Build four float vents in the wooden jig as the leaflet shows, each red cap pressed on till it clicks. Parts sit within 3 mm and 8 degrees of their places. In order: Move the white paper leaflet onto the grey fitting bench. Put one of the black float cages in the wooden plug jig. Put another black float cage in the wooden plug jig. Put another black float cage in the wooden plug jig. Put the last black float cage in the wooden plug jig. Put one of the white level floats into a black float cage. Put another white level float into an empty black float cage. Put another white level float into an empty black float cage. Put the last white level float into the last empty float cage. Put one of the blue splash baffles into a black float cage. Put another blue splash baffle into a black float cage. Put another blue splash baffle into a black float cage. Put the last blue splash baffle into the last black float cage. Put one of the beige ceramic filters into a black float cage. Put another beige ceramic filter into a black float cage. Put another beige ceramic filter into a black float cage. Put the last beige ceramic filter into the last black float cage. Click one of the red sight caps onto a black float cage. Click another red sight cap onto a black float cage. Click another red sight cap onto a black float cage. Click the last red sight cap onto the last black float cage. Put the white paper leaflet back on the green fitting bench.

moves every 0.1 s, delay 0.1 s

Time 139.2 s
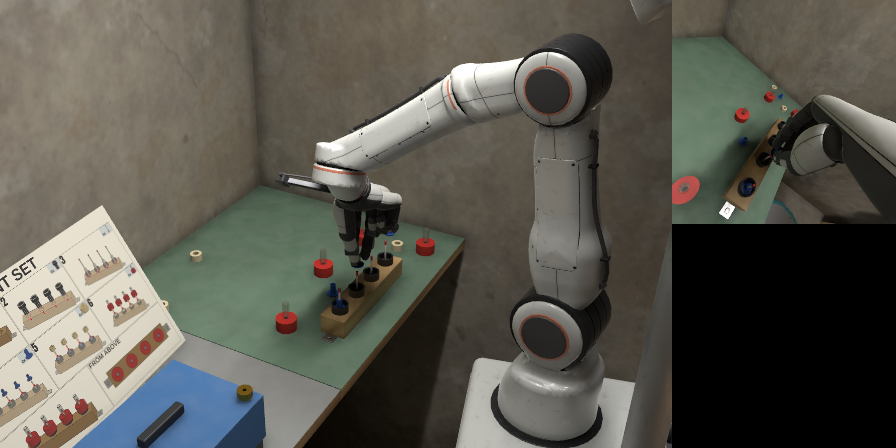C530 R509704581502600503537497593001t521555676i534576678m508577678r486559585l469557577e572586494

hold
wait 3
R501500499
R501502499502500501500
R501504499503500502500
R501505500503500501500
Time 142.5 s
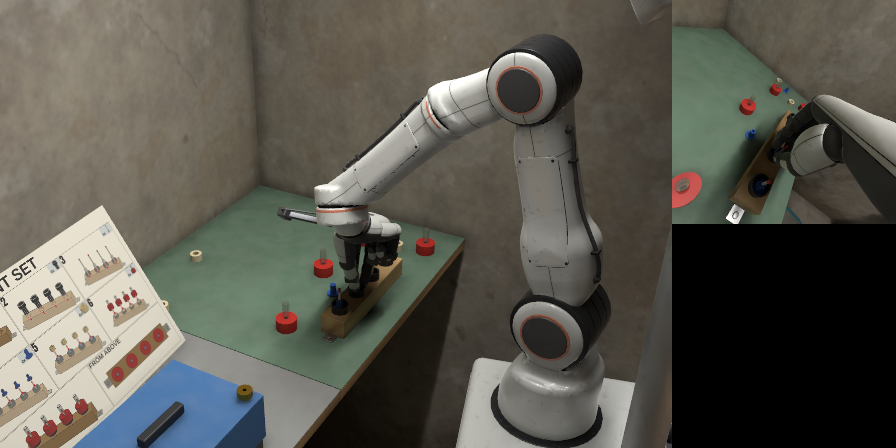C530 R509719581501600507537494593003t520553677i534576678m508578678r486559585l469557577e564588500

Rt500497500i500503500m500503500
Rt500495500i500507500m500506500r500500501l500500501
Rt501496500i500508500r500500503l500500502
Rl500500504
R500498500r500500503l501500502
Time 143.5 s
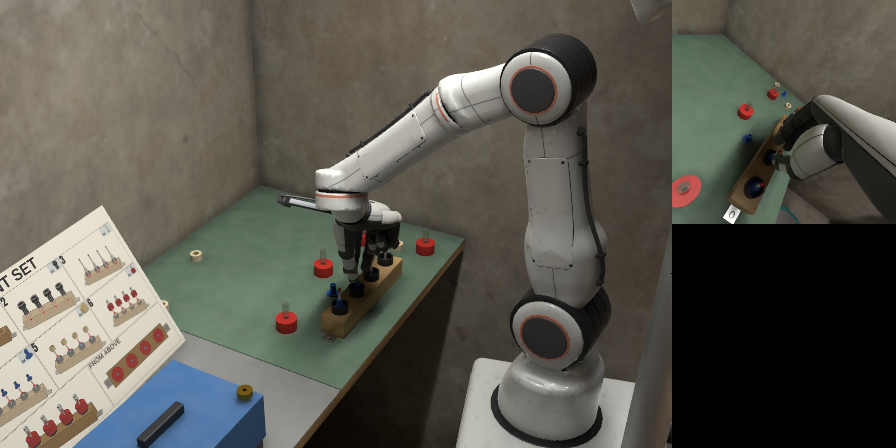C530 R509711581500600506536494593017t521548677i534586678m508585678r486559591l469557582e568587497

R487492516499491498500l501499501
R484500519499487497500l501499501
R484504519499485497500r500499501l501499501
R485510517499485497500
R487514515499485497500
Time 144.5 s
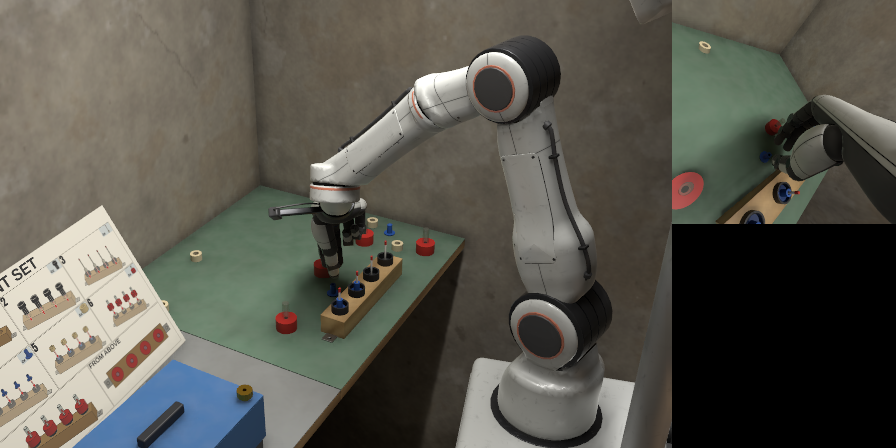C530 R497721595510599504491497600017t521548677i534586678m508585678r486557594l470555585e558591508

hold
hold
hold
hold
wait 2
R501505499
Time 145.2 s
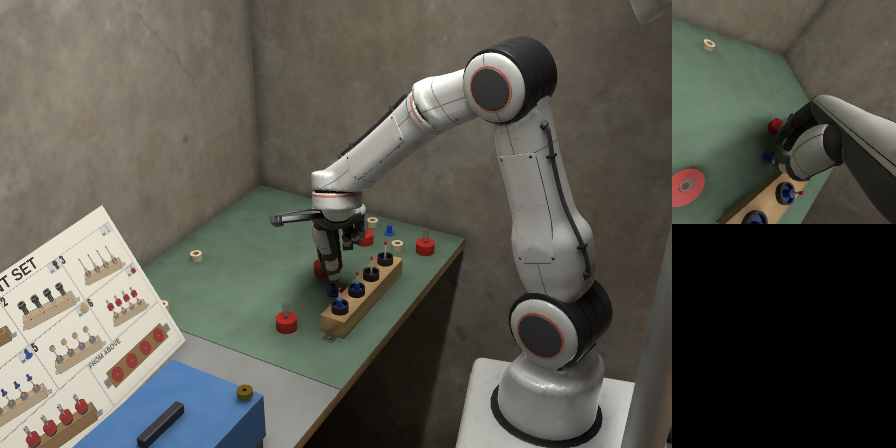C530 R497722595510599504490497599017t521547677i534586678m508585678r486557594l470555585e558591508

R501511499
R501516499
R501516500t500503500i500496500m500498500
R501513500t500505500i500494500m500495500
R501507500t500505500i500493499
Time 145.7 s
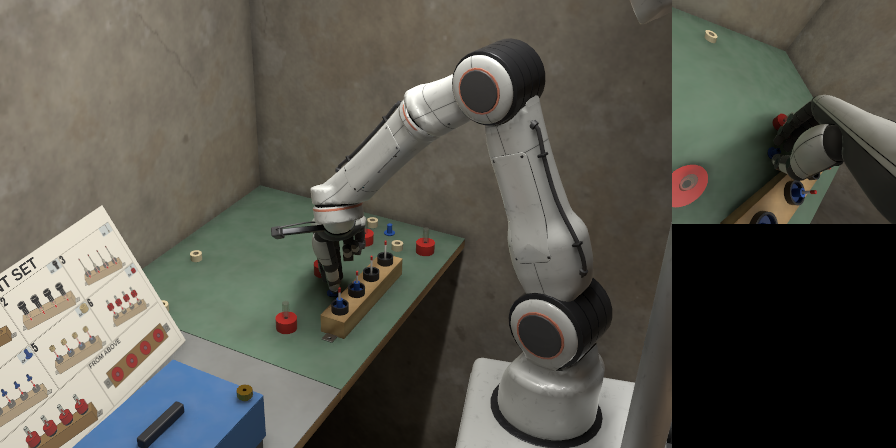C530 R497729594510599504490497599014t521549677i534584679m508584678r486557594l470555585e555593511

R501503499t500505500i500493499m500495500
Rt500504500i500494500m500495500
Rt500504500m500495500
Rt500501500i500498500m501500500
Rt501504499i499499499m500499499r500500499l500501499
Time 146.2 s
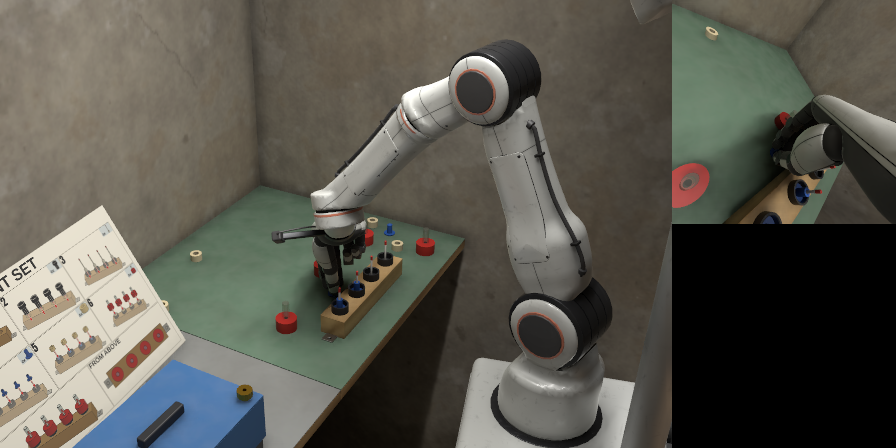C530 R497731594510599504490497599002t521554677i534575679m509578679r486557594l470555585e554593512

Rt501505498r500500496l501501496
Rt500506498i499498499m500496498
Ri500497499r500500496l501501496
R500497500m500496499r500500496l500501497
R501489500r500501496l500501497
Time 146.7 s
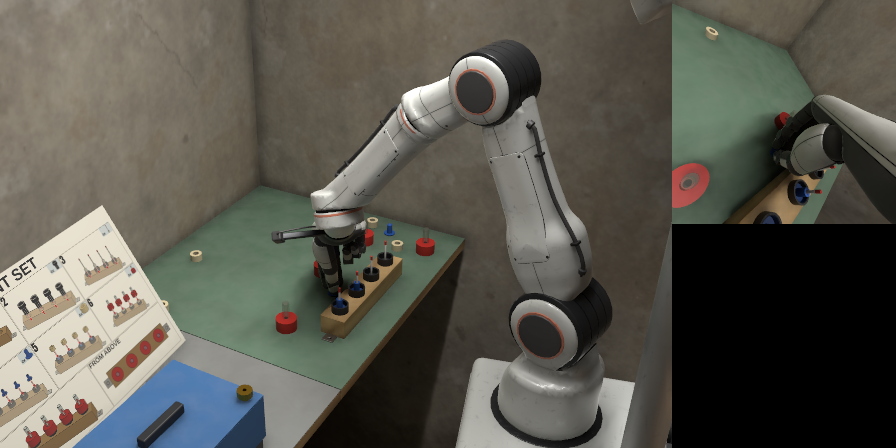C530 R497731594510599504490497599000t522555676i534575678m509578678r486557589l470557580e554593512

R502477499
R505464499500502501500
R509454500500504502500
R518452500499505502500
R526456500499505501500
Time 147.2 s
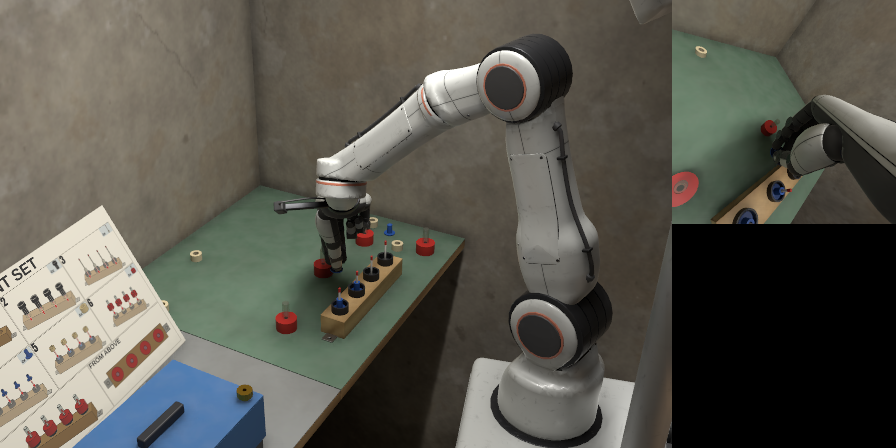C530 R500714595508600504494496600000t522555676i534575678m509578678r486558586l469557578e562589505

R535466500499505501500r500501499l501500499
R539478500500505501500
R531496500
R517508500
R507509500499501499500
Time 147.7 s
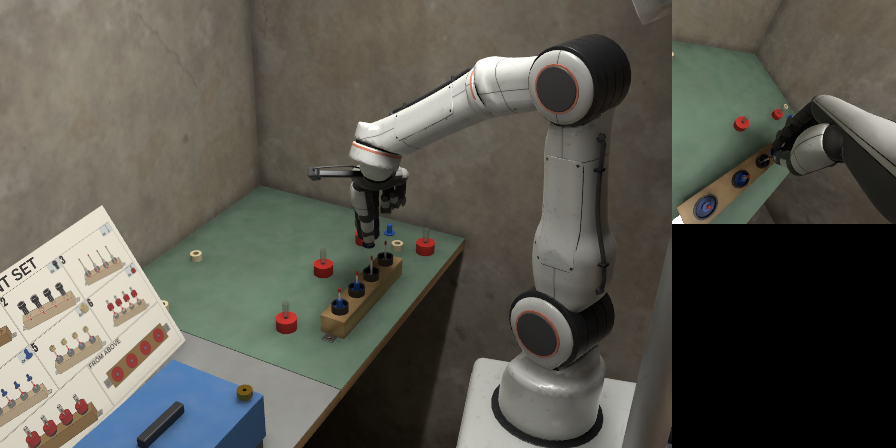C530 R516702594505600503501497600000t522555676i534575678m509578678r486559585l470557577e576586493

hold
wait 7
R500500499
hold
hold
hold
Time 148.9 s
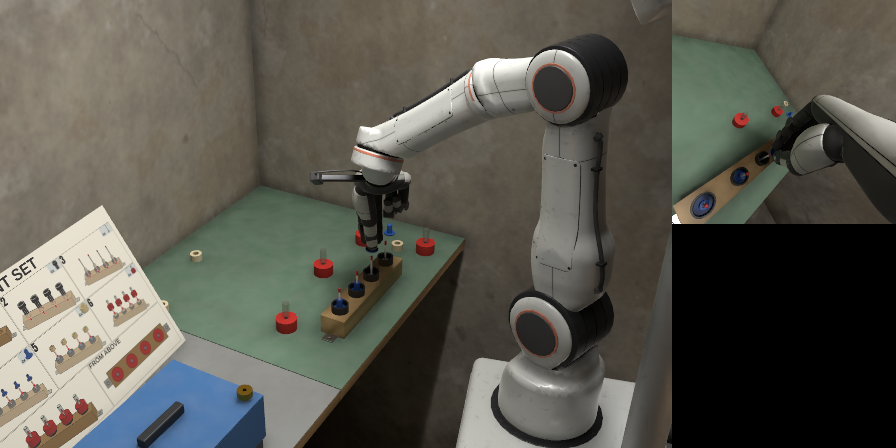C530 R517704594506600503502497600000t522555676i534575678m509578678r486559585l470557577e576586494

R499501501498500499500
R498503503494500496500
R498504503493500496500
R498504501496500498500i499499500m500496498
R500504499
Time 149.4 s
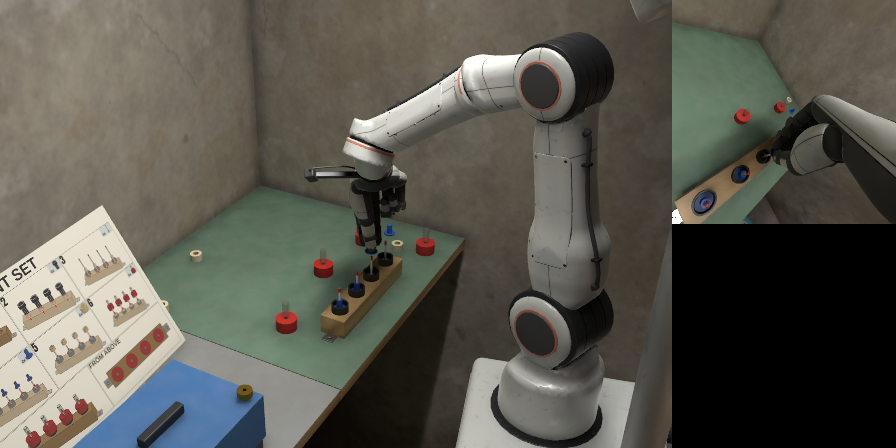C530 R516706595511599495502505600000t522555676i534575678m509578678r486559585l470557577e572587498

R501505499
R501505500
R501505500
R500505499
R500505499
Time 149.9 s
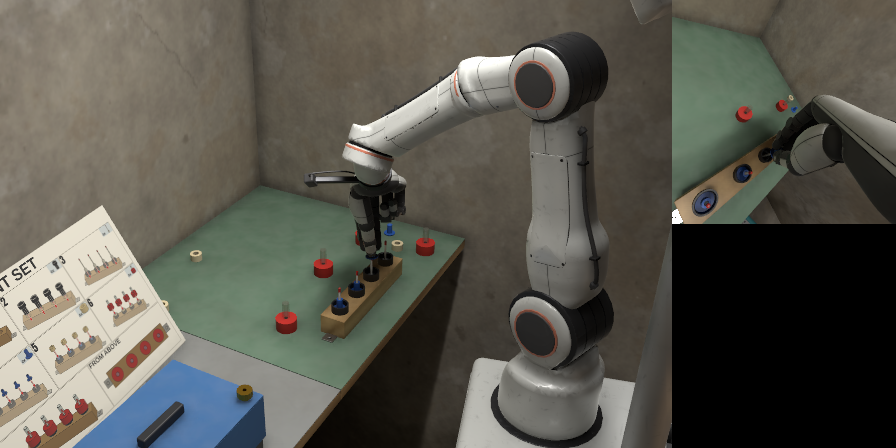C530 R516709595511599495502505600000t522555676i534575678m509578678r486559585l470557577e571587499

R500505500
R501505500
R501505500
R500504500
R500504500
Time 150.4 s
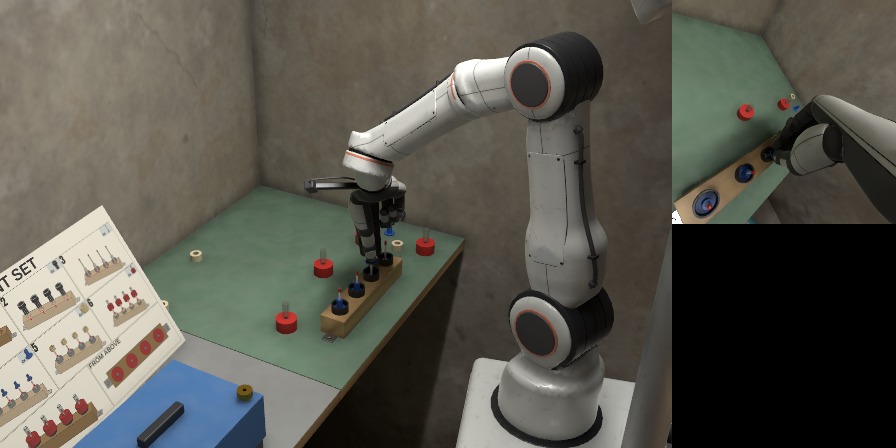C530 R516712595511599495502505600000t522555676i534575678m509578678r486559585l470557577e570587500

R500505499
R501505499
R500505500
R500504500
R500505500
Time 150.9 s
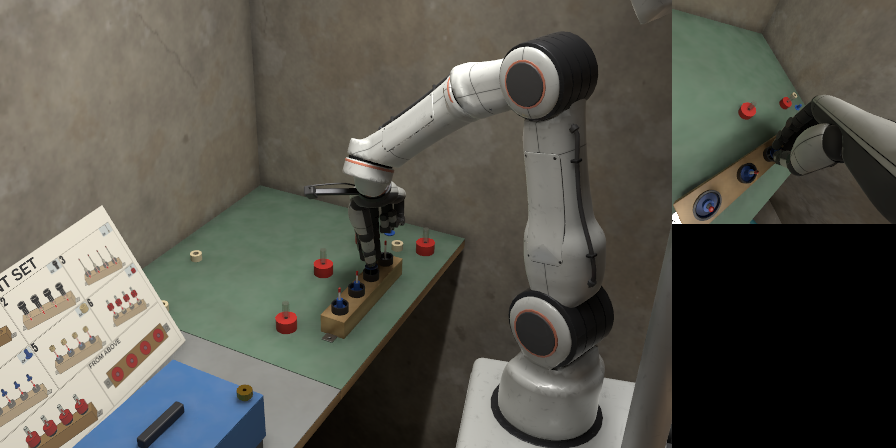C530 R516715595511599495502505600000t522555676i534575678m509578678r486559585l470557577e569588502

R501505499
R501505499
R500504500
R500505500
R501505500t500502500i500499500m500498499
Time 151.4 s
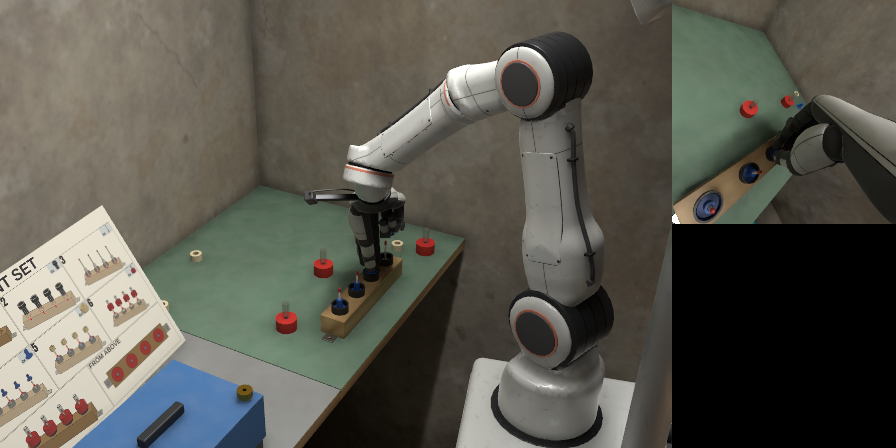C530 R516718595511599495502505600000t522555676i534575678m509578678r486559585l470557577e567588503

R501505499t500499500i500499500m500499500
R501503499i500501500m500501500
Rt500499500i500502500m500502500
Rt500498500i500504500m500503500
R500500500t500497500i500504500m500503500
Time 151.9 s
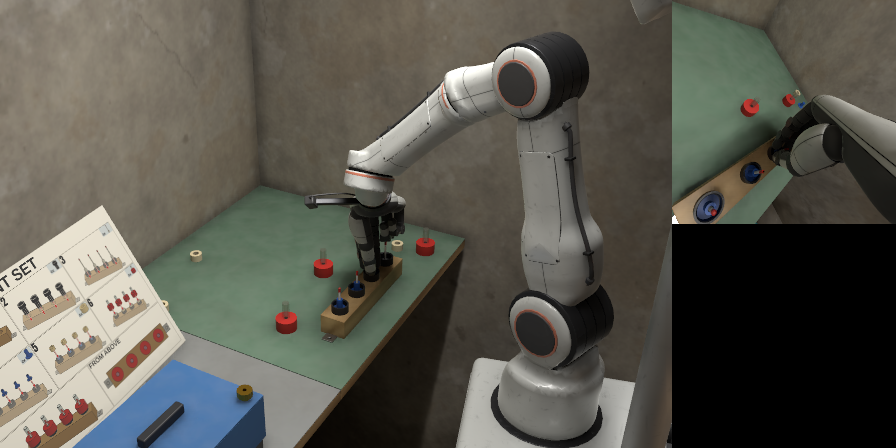C530 R516719595511599495502505600003t522553677i534576678m509579678r486559585l470557577e567588504

Rt500494500i500511500m500508500r500500503l500499502
Ri500512500r500499506l500498504
Ri500511500m500507500r500499507l501497504
Ri500505500m500501500r500498504l501498504
Ri500498500m500498500r499500503l500500503
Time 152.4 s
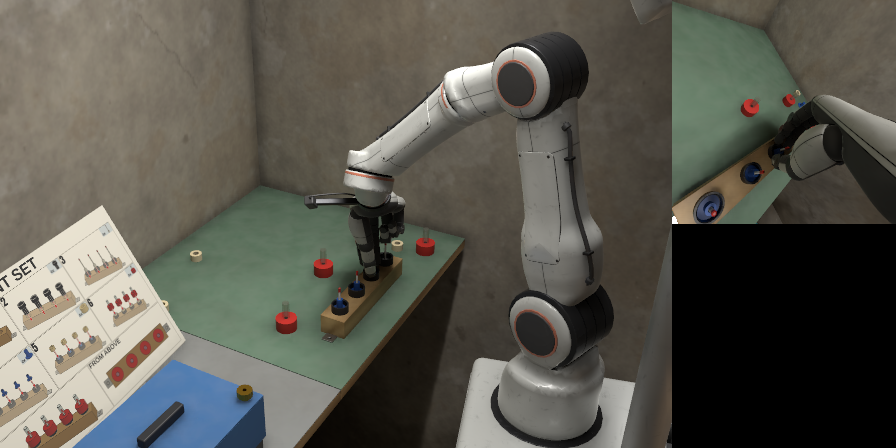C530 R516719595511599495502505600021t521547677i534590678m509588678r486557592l470554582e567588504

R500493499i500496500
R501483499l500501502
R501476502
R502475506500501501500
R505480517500505501500
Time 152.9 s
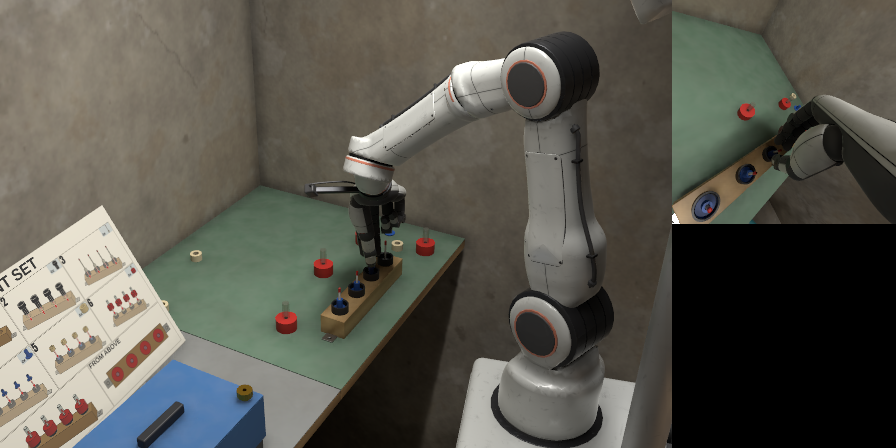C530 R516711596510599495502505600018t522547677i534586678m509586678r486557594l469555584e570587500

R508487532501509502500
R510495543501512503500
R511498547502514504500
R512501546503516504500
R511502544504517504500
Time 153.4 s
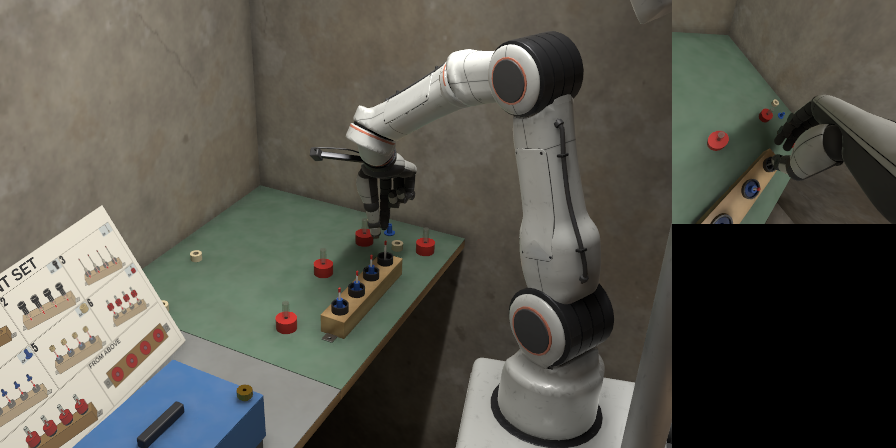C530 R521708618503600495526504597017t522547677i534586678m509586678r486557594l469555584e565591512

R510503542505517503500
R511504542505517503500
R511507543505516503500
R511510544505516503500
R510515542505516502500
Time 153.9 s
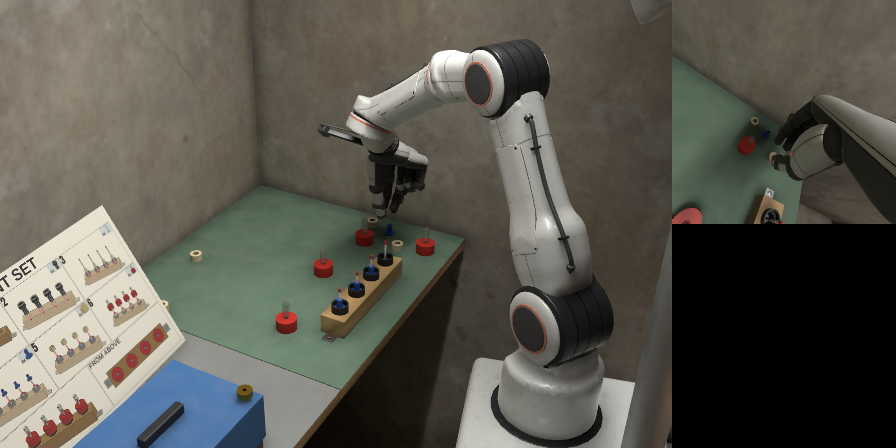C530 R526711640496600501551501586017t522547677i534586678m509586678r486557594l469555584e560597525

R509520540505514502500
R506523529505510501500
R504522515504506500500
R501515504503503500500
hold
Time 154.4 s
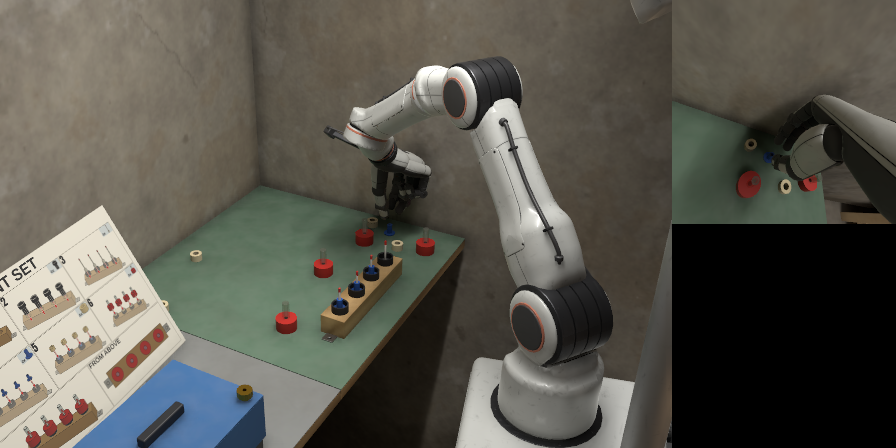C530 R530722656495600508567498574017t522547677i534586678m509586678r486557594l469555584e555609541

hold
hold
hold
hold
R501499499
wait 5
R500498498
hold
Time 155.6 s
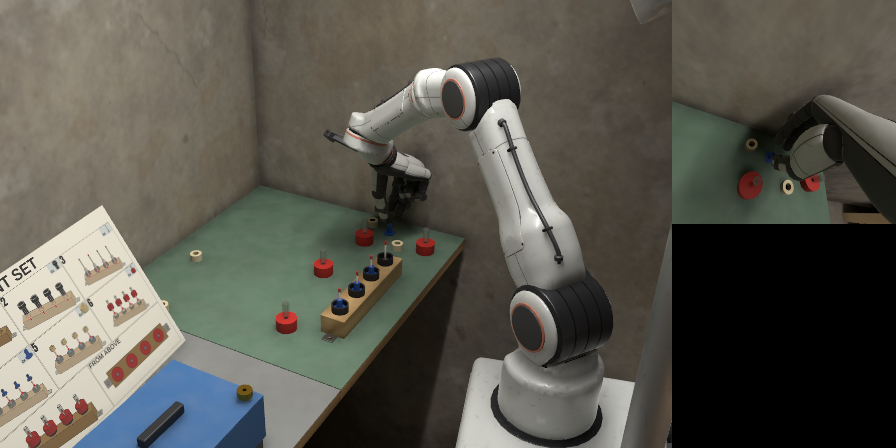C530 R530722656495599509567497574017t522547677i534586678m509586678r486557594l469555584e555609541

hold
hold
R500504499
R500511499500501500500
R500515499
R499516500t500503500i500498500m500497500
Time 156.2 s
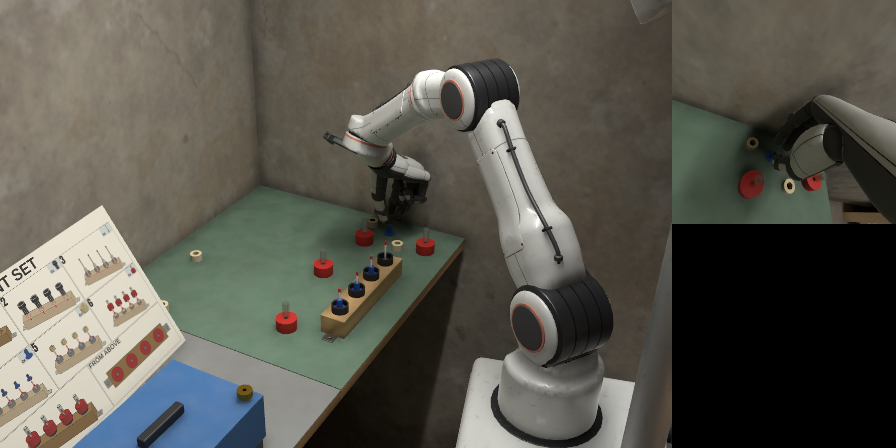C530 R530725656495599509568497574017t522547677i534586678m509586678r486557594l469555584e554609542

R499512500t500505500i500496500m500494500
R500508499t500505500i500495500
Rt500505500i500495500m500494500
Rt500505500i500495500m500494500
R500498499t500505500i500495500m500494500
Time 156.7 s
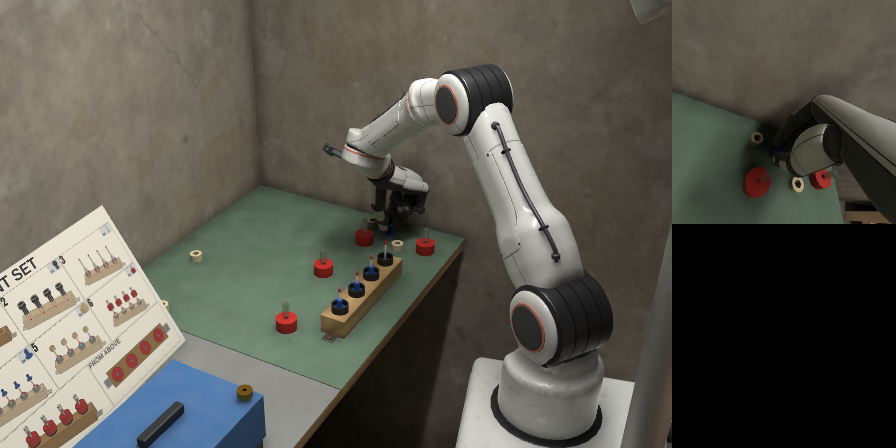C530 R529731656495599509568497573005t522553677i534580678m509578678r486557594l469555584e553612544

Rt499501500i500495500m500498500
Rt500504498i499499499m500498498
Rt500506498i499499499r500500496l501501497
Rt501508498i499499499m500496499l501501496
Ri500497499r500500496
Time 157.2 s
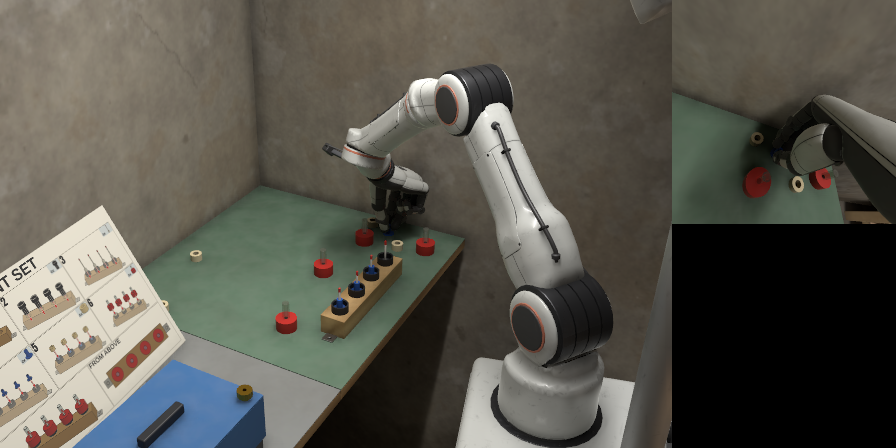C530 R529731656495599509568497573002t521554677i534578678m509576678r486558593l470556584e553612544

R501497499r500500496l500501497
R501488498500499500500
R500477497500497500500i499496499r500501496l500501497
R500465491500493500500
R499457483500490499500
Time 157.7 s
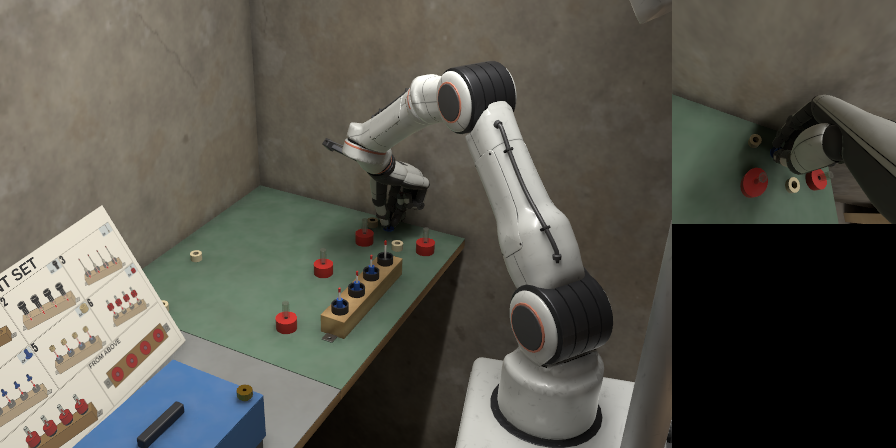C530 R529726656495599509566497575000t522556677i534579678m509573678r486558587l469557578e554610542

R498456472499487499500
R497463464499484499500
R497471457499483499500
R496477453499483499500
R495483450499483499500
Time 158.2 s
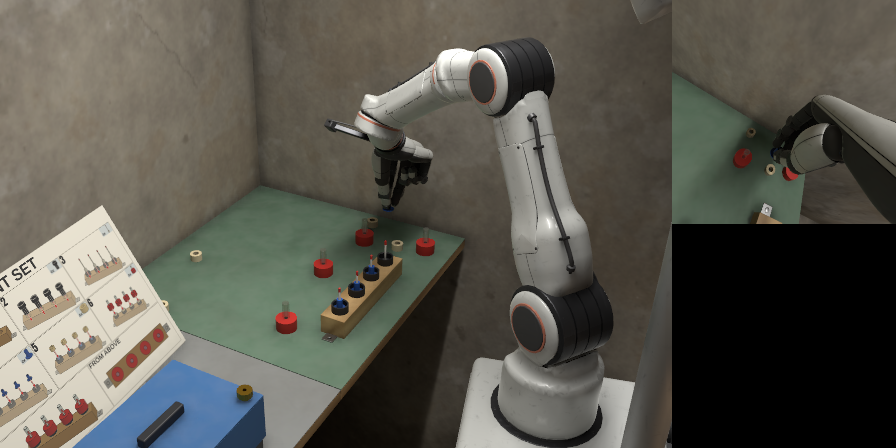C530 R528705638495600507542496591000t522556677i534579678m509573678r486558585l469558577e565592517

R495488448498483499500
R496494449498485500500
R496500453498488500500
R497507466498492500500
R497512481498496500500
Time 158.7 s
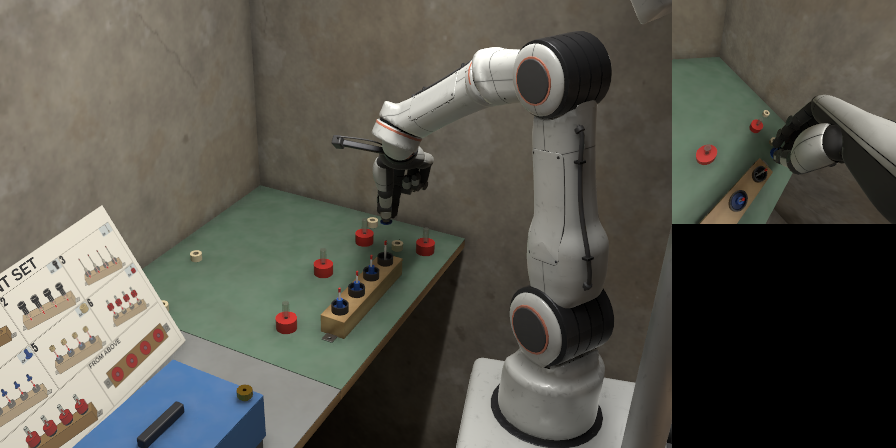C530 R525701612495600505516496599000t522556677i534579678m509573678r486558585l469558577e575586498

R498510492
hold
hold
R501499499500500500500
hold
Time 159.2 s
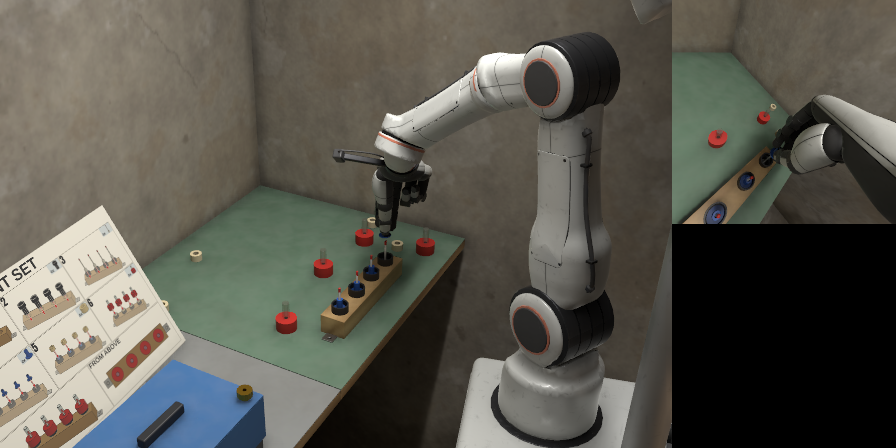C530 R524704608495600504514497599000t522556677i534579678m509573678r486558585l469558577e575586498

Ri499495498m500500499
R500500500
hold
Rt502504499i498496499
hold
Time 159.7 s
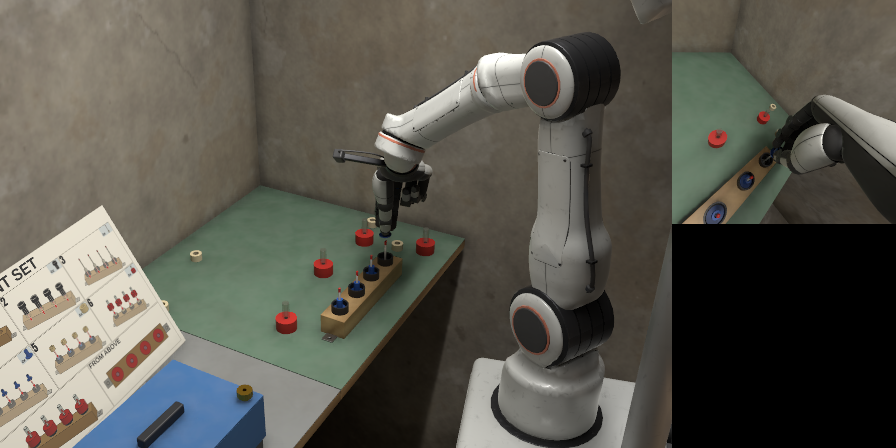C530 R524704608495600504514497599000t521556677i535578678m509574678r486558585l469558577e575586498

hold
Rl501500501
R500500500
hold
R500500500
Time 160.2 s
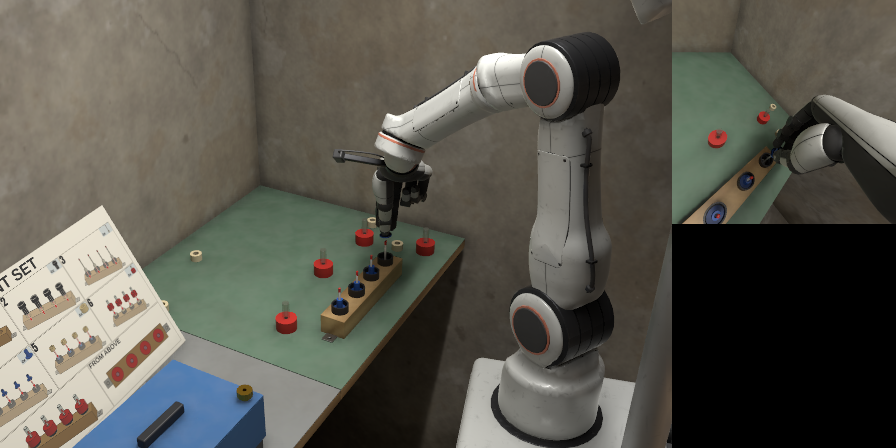C530 R524704609495600504514497599000t522556677i534579679m509574678r486558585l470558578e575586498

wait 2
R501500500
R501501501500500501500
R501502501501500502500
R502502501501500503500
R502502501
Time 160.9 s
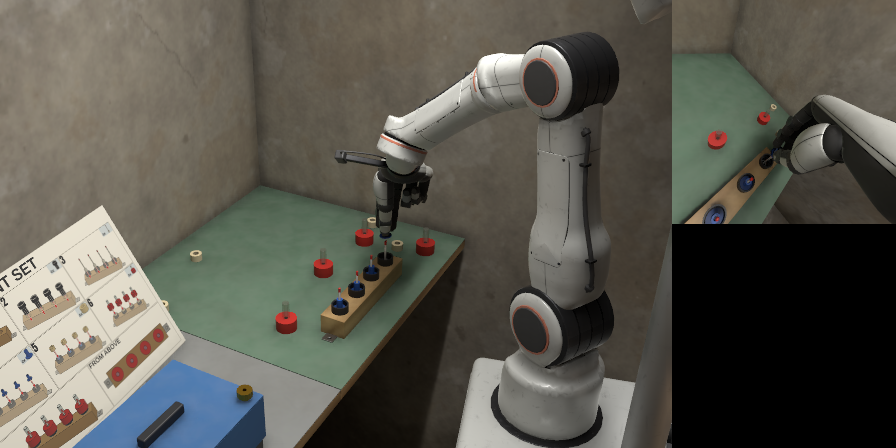C530 R525705609492600504514497599000t522556677i534579679m509574678r486558585l470558578e575586498

R501503500
R500505499
R500505499
R500505500
R500505500
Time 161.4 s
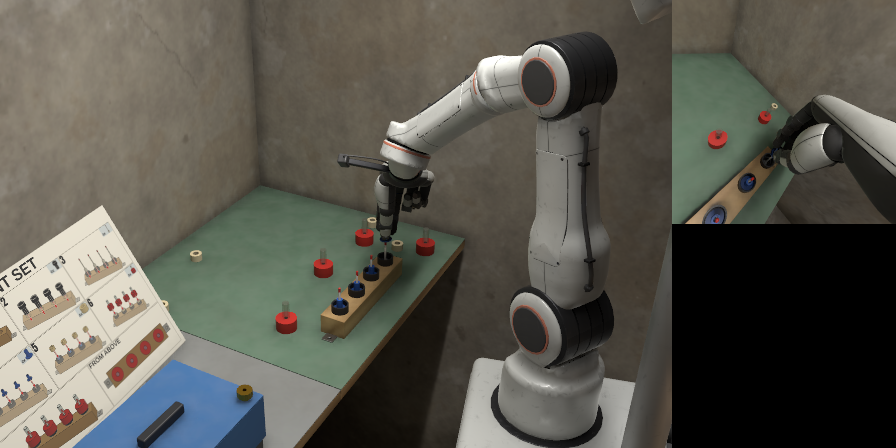C530 R525707609492600504514497599000t522556677i534579679m509574678r486558585l470558578e574587499

R500505499
R500505499
R500504500
R500504500
R500505499
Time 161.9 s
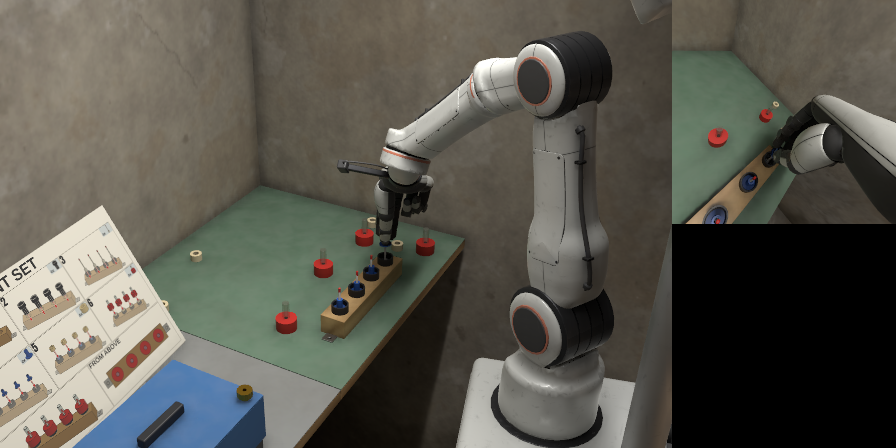C530 R525710610492600504514497599000t522556677i534579679m509574678r486558585l470558578e573587501

R500505499
R501505499
R501505499
R500505499
R500505500
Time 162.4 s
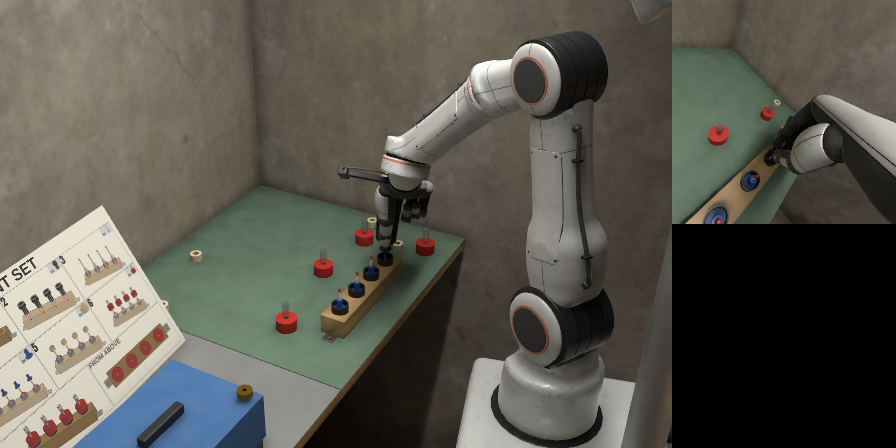C530 R525713609492600504514497599000t522556677i534579679m509574678r486558585l470558578e572587502

R500505500
R501504499
R500504499
R500505500
R500505500
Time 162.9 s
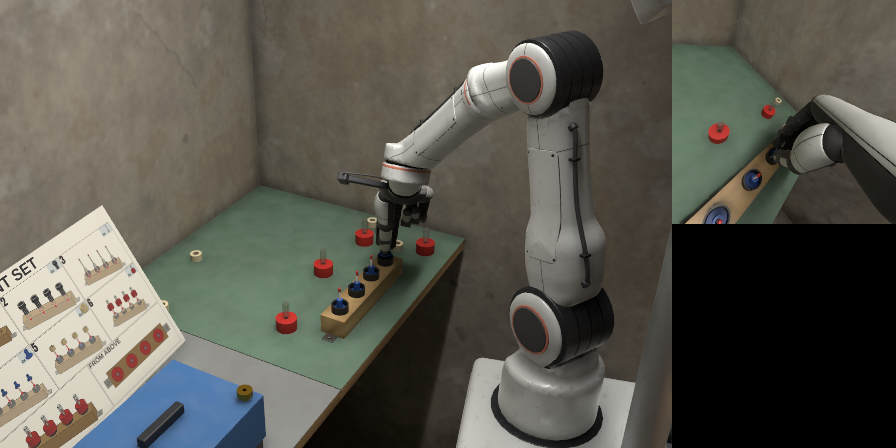C530 R525716609492600504514497599000t522556677i534579679m509574678r486558585l470558578e571588504

R500505499
R500504499t500502499i500498499
R500504499t500501500i500499500
R501503500t500499500i500501500m500501500
Rt500498500i499502500m500502500
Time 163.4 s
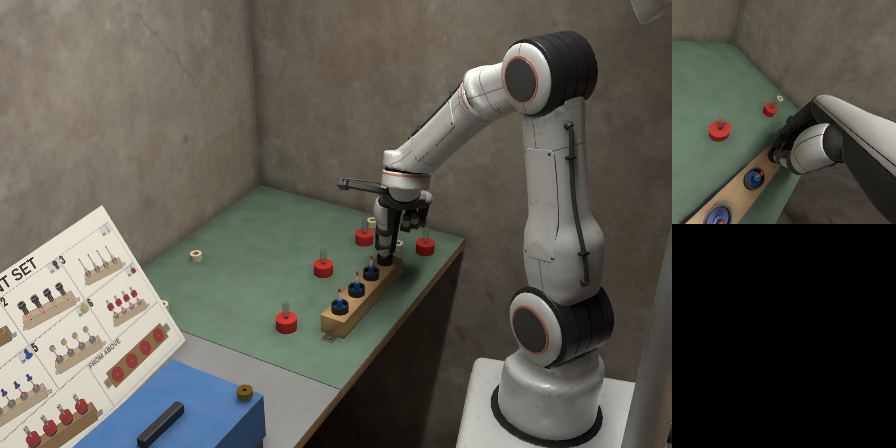C530 R525719609492600504514497599000t522555677i534580679m509574678r486558585l470558578e570588506

Rt500497500i499503500m500503500
R500500499t500497500i500503500m500504500
Rt500493500i500507499m500512500r500500503l500499502
Ri500506499m500513501l501498504
Ri500505499m500512501l501498504
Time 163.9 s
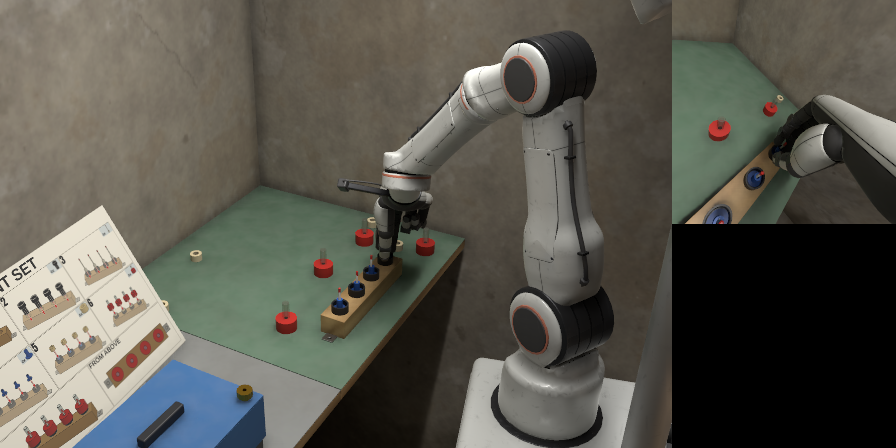C530 R525719609492600504514497599013t522550677i534586678m509582677r486558587l469557579e570588506

Ri500500499m500503501r500500503l501499504
Ri500497500m500498500r500500503
Rm500496500r500500503l500500502
Rr500500503
Rr500499502l500500501
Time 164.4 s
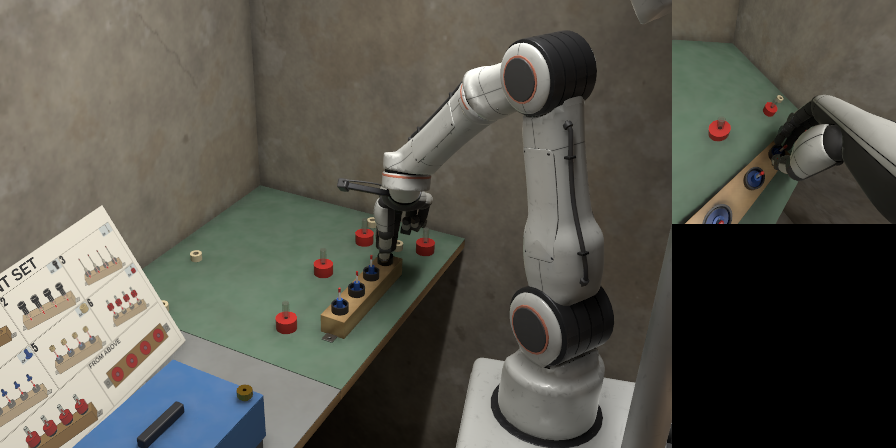C530 R525719609492600504514497599018t522547677i534586678m509586678r486558592l470555584e570588506

Rr500499502
hold
R500498500
R500489499
R500479500t500498500i500502500m500502500
R500474504500502500500t500493500i500507500m500508500
R500476509500505500500t500492500i500508500m500508500
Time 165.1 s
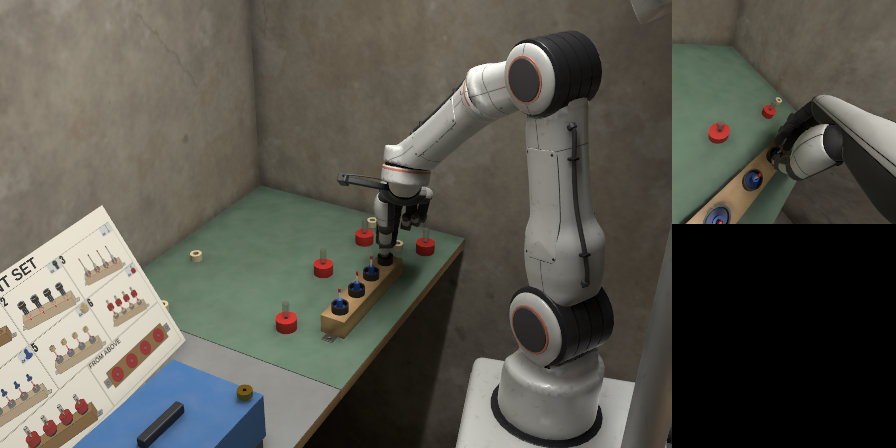C530 R525713610492600505515496599020t521546677i534587678m509587678r486557594l469555585e572587503

R499483518500509501500
R498492527499514501500
R497498531499517501500
R497499530500517501500
R497500527501518502500
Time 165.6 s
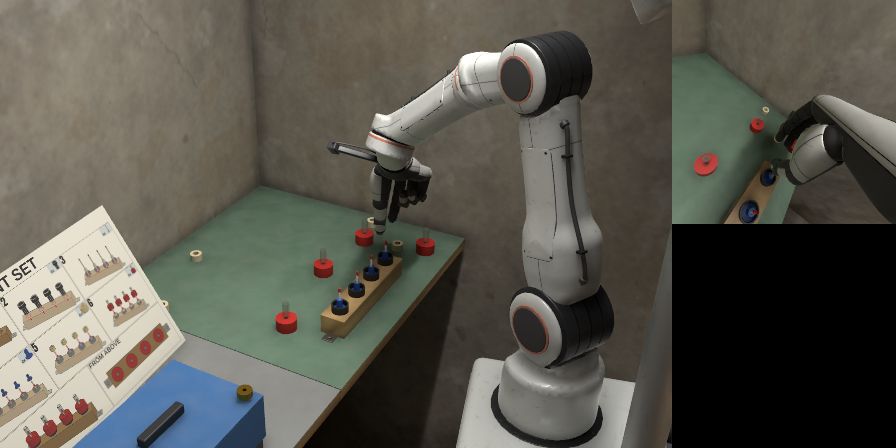C530 R524707621491599505534498594034t521539677i534594678m509594678r486557594l469555585e568589509

R497501525502518502500
R497501524502518501500
R498501523501518501500
R498502523501518501500
R498503522501518501500
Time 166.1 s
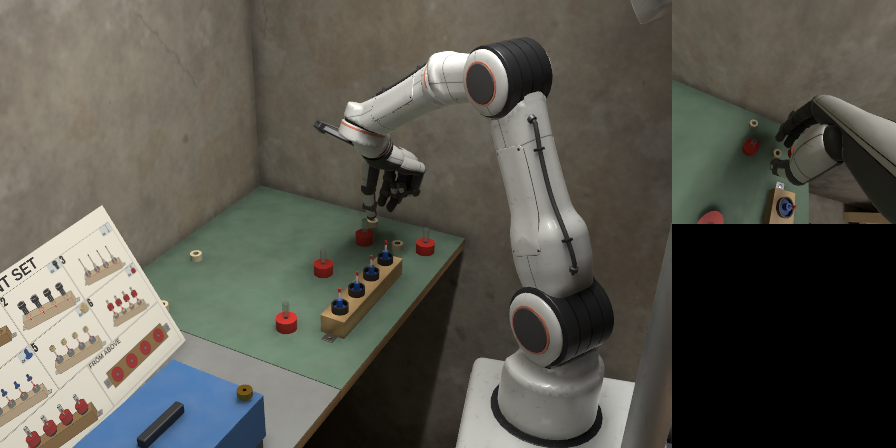C530 R522708635490599510564499577034t521539677i534594678m509594678r486557594l469555585e559596523

R498503522501518501500
R498503522502518501500
R498505523502518501500
R498506523501518501500
R498508524501518501500
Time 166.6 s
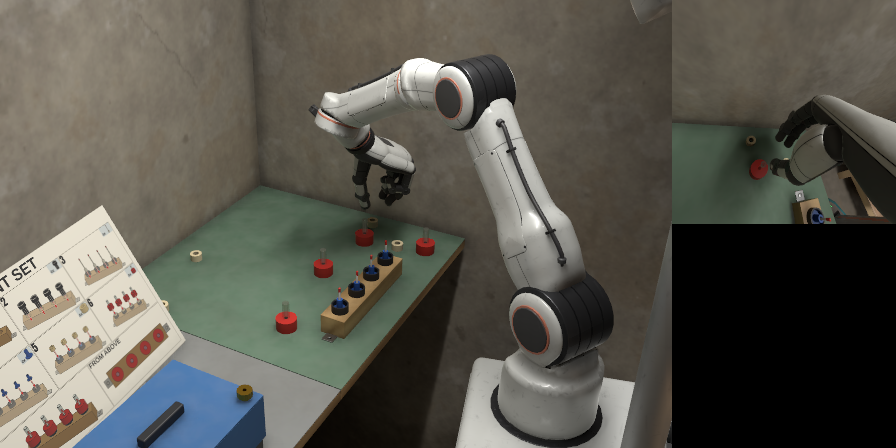C530 R521711650493599515588499547034t521539677i534594678m509594678r486557594l469555585e549610540

R498510525502517501500
R497516524502517501500
R497521522502516500500
R498523514502512500500
R500520506501508501500
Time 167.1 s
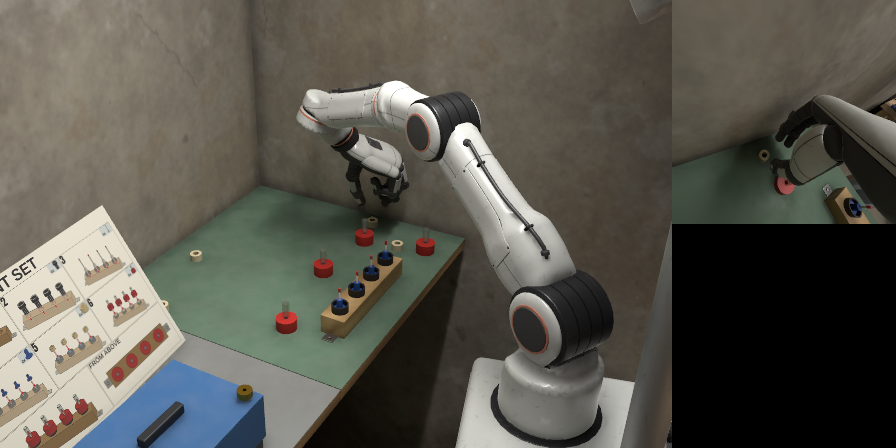C530 R520718662497598518598499519034t521539677i534594678m509594678r486557594l469555585e542629553

R501511501501504501500
hold
hold
hold
hold
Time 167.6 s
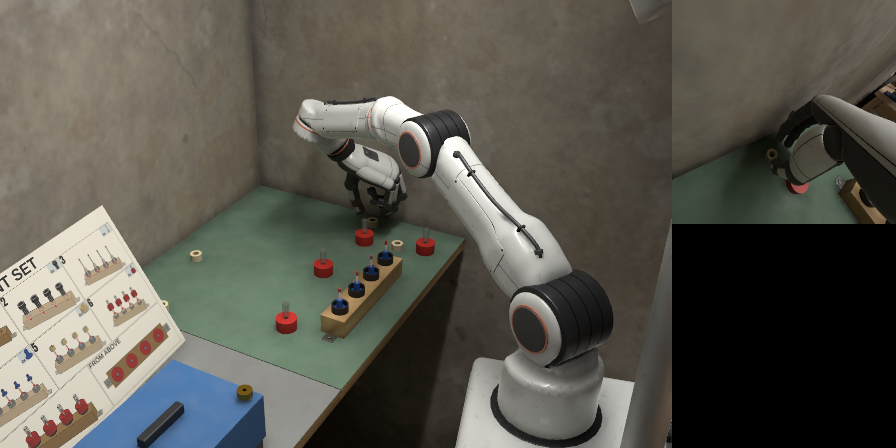C530 R520724664498598519599500511034t521539677i534594678m509594678r486557594l469555585e540636557

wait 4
R501498499
hold
hold
hold
R501504500
R501510502
R500516503
R500516502t500504500i500498500m500497500
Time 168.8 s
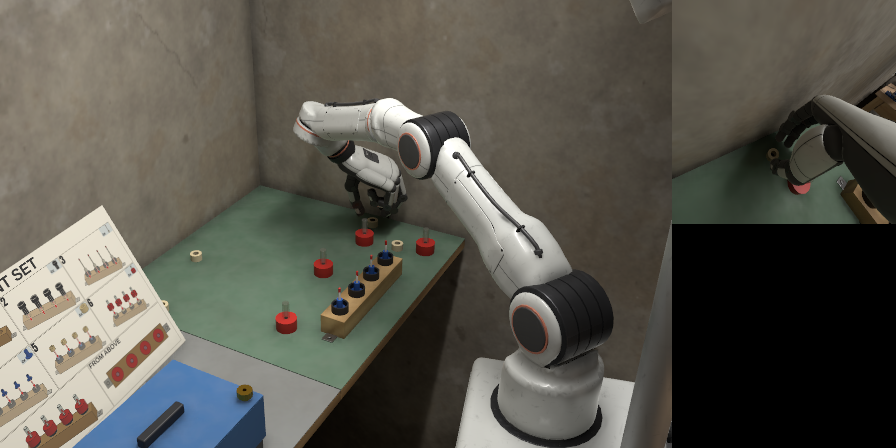C530 R520726665498598519599500511034t521539677i534594678m509594678r486557594l469555585e540637557

R500513501t500506500i500492500m500491500
R501507501501500500500t500506500i500489500m500494500
R501502500t500505500i500495500m500494500
Rt500505500i500496500m500496500
Rt500503499i500499499m500498499r500500499
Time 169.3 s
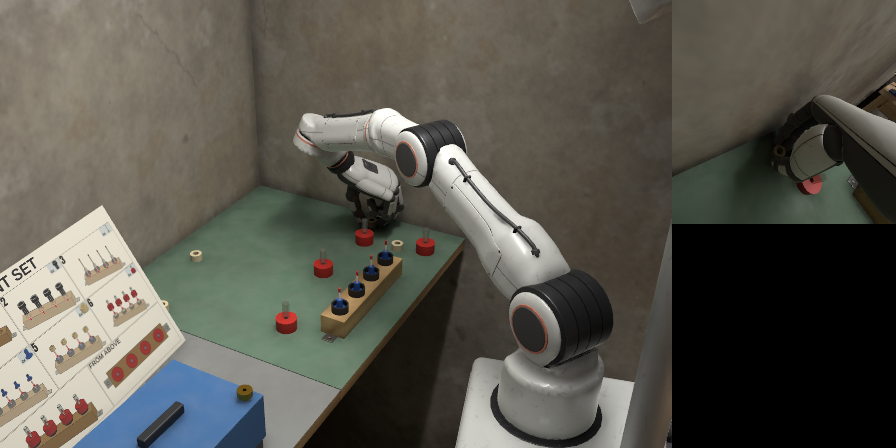C530 R520733666498598520599500511020t522545677i534586678m509587678r486557594l469555585e539641559

Rt500503499i499497499r500501496l501501497
Rt500503498r500500496l501501496
Rt500505499i499496500m500497500r500500496
Rr500500496l500501497
hold
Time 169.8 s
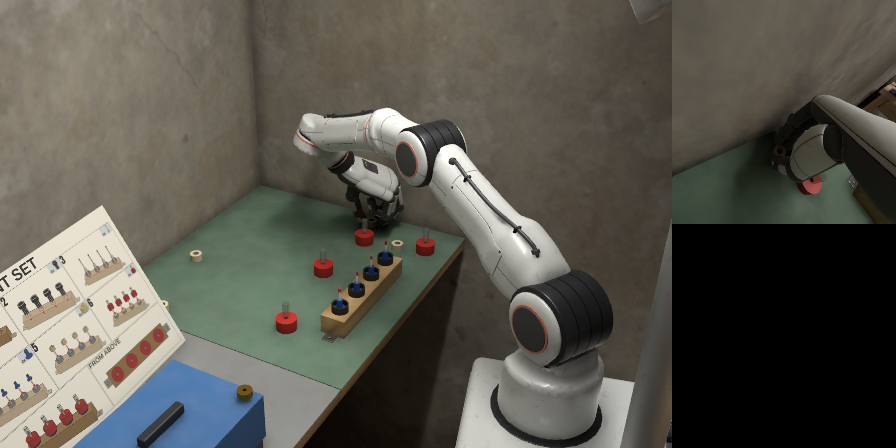C530 R520733666498598520599500511019t522545676i533585678m509586678r486557590l470556581e539641559

R500498499
R501489498r500501498l500500499
R501478494500499500500
R503466483
R504462470500498500500
